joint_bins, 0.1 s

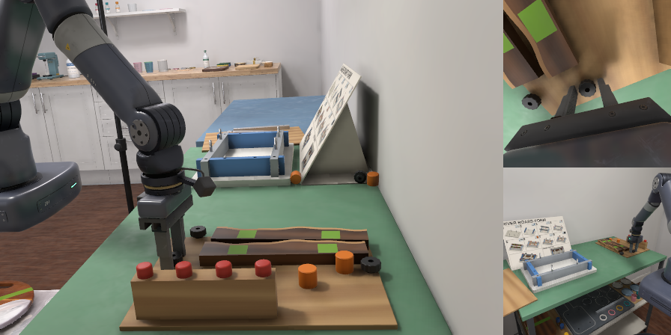R joints 27 55 79 0 47 -19, 508 -230 23, 0 0 -100, -15 -99 0, 41. Torso joints 509. Base. Camera 736 -913 379, -12 95 -28, 99 10 -7

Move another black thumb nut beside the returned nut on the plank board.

128 125 128 128 131 127 95 128 128 128 128
